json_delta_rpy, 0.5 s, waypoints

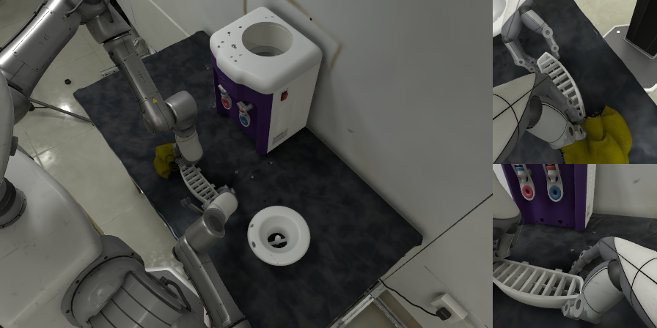R 442 -25 30, 11 56 -82, 98 -19 0, 39, tips 14 22 134, 25 77 136, 7 78 136, -12 71 131. L 466 139 69, 0 51 -86, 17 85 50, 0, tips 16 -36 135, 26 -50 134, 9 -54 137, -11 -51 131. Base. Camera 100 -424 1088, 41 32 -85, 64 -77 1

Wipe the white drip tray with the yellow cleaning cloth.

{"right": {"position": {"x": 0.1, "y": -0.2, "z": 0.1}, "grip": 0.23, "thumb": {"thumb_x": -1.5, "thumb_y": 18.0, "thumb_z": -4.0}, "index": {"index_x": -0.9, "index_y": -10.0, "index_z": -2.0}, "middle": {"middle_x": -0.3, "middle_y": -7.0, "middle_z": -1.7}, "ring": {"ring_x": 0.0, "ring_y": -0.1, "ring_z": 0.0}}, "left": {"position": {"x": -2.3, "y": -13.0, "z": 2.9}, "rotation": {"roll": -0.1, "pitch": 0.0, "yaw": -0.1}, "thumb": {"thumb_x": 5.0, "thumb_y": -40.0, "thumb_z": -18.0}, "index": {"index_x": -7.0, "index_y": 17.9, "index_z": -9.6}, "middle": {"middle_x": -3.6, "middle_y": 12.6, "middle_z": -7.0}, "ring": {"ring_x": 0.1, "ring_y": 0.2, "ring_z": 0.6}}, "base": {"forward": 0.0, "left": -0.1, "turn_left": 0.0}}
